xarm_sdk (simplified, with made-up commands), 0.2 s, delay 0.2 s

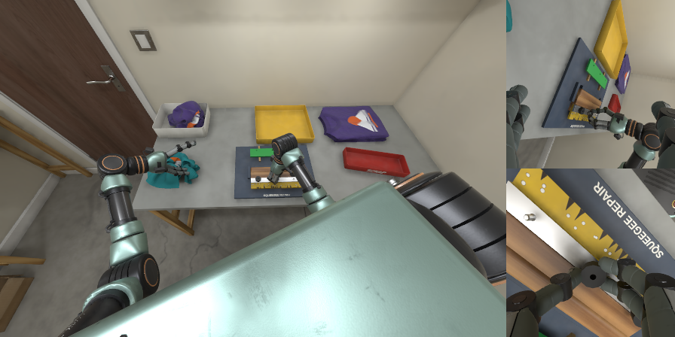R 421 -295 859, 0 0 -100, -39 92 0, 15, tips 0 -16 145, 12 16 146, -12 17 146. L 578 38 1009, 17 -85 -50, 10 -49 86, 126, tips 0 75 145, 12 -74 147, -12 -74 147. Base. Camera 117 -30 1554, 48 -22 -85, -42 -91 0
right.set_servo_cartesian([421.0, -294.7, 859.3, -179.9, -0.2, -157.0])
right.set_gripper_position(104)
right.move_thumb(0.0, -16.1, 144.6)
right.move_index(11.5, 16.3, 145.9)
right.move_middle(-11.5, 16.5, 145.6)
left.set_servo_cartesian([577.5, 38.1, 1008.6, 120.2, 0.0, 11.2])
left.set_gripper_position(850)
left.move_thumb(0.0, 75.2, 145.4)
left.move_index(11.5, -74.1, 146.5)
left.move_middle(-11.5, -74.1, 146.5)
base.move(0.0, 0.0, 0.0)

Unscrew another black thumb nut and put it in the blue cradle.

right.set_servo_cartesian([422.3, -293.1, 860.4, -180.1, -0.2, -103.7])
right.set_gripper_position(17)
right.move_thumb(0.0, -17.2, 144.6)
right.move_index(11.5, 17.3, 146.0)
right.move_middle(-11.5, 17.5, 145.6)
left.set_servo_cartesian([577.4, 38.5, 1008.5, 120.2, -0.1, 11.2])
